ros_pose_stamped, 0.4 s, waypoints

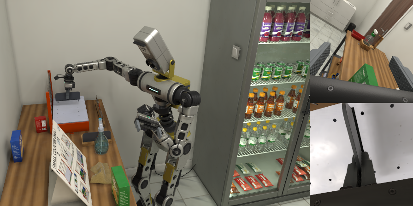R 298 -675 990, 13 -6 -99, -46 -89 -1, 3. L 361 239 1133, 57 82 -6, 77 -50 39, 104. Base. Camera 1222 1125 1849, -64 -64 -41, -72 69 4
right_pose: {position: {x: 0.2985, y: -0.6745, z: 0.9903}, orientation: {x: 0.970, y: -0.234, z: 0.070, w: 0.014}}
right_gripper: {position: 0.0033}
left_pose: {position: {x: 0.3607, y: 0.2390, z: 1.1332}, orientation: {x: -0.564, y: -0.461, z: -0.659, w: 0.188}}
left_gripper: {position: 0.1036}
base: {forward: 0.0000, left: 0.0000, turn_left: 0.000}

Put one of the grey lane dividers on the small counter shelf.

right_pose: {position: {x: 0.2975, y: -0.6928, z: 0.9680}, orientation: {x: 0.970, y: -0.233, z: 0.071, w: 0.017}}
right_gripper: {position: 0.0000}
left_pose: {position: {x: 0.3607, y: 0.2391, z: 1.1332}, orientation: {x: -0.564, y: -0.461, z: -0.659, w: 0.188}}
